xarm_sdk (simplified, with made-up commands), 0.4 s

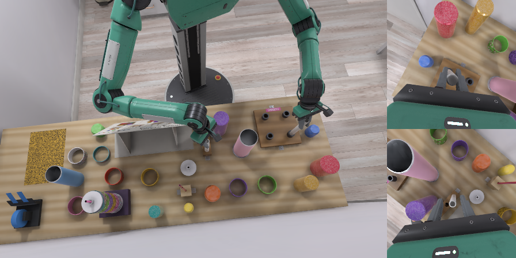R 568 -185 1011, 26 16 -95, 52 -85 0, 43. L 663 241 963, 43 -2 -90, -1 -100 1, 20. Base. Camera 811 -320 1975, -31 9 -95, 40 92 -4
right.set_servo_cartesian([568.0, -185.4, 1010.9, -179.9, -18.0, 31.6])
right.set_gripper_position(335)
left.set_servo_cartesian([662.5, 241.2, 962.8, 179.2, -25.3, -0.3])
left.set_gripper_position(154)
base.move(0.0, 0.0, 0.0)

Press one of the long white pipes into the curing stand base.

left.set_servo_cartesian([662.0, 241.4, 942.0, 179.3, -25.3, -0.3])
left.set_gripper_position(0)
base.move(-0.1, -0.1, 0.0)
